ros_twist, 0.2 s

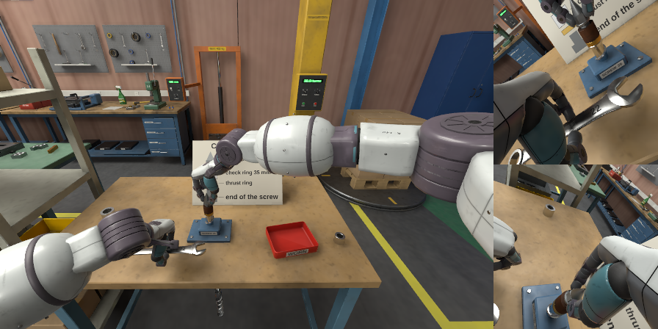R 746 232 163, 0 0 -100, 47 88 1, 5, tips 19 40 152, 26 76 154, 9 56 79. L 593 327 51, 1 6 -100, -98 -20 -2, 6, tips 25 -39 133, 26 -77 135, 9 -55 79. Base. Camera 214 13 594, 88 13 -47, 14 -99 0

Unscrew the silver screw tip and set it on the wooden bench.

right_twist: {linear: {x: 0.005, y: -0.001, z: -0.003}, angular: {x: 0.02, y: -0.04, z: 1.10}}
right_gripper: {position: 0.000}
right_thumb: {thumb_x: 0.004, thumb_y: -0.013, thumb_z: 0.005}
right_index: {index_x: -0.005, index_y: 0.014, index_z: 0.006}
right_middle: {middle_x: 0.000, middle_y: 0.000, middle_z: 0.000}
left_twist: {linear: {x: 0.000, y: 0.000, z: 0.000}, angular: {x: 0.00, y: 0.00, z: 0.00}}
left_gripper: {position: 0.000}
left_thumb: {thumb_x: 0.000, thumb_y: 0.000, thumb_z: 0.000}
left_index: {index_x: 0.000, index_y: 0.000, index_z: 0.000}
left_middle: {middle_x: 0.000, middle_y: 0.000, middle_z: 0.000}
cmd_vel: {linear: {x: 0.000, y: 0.000}, angular: {z: 0.00}}
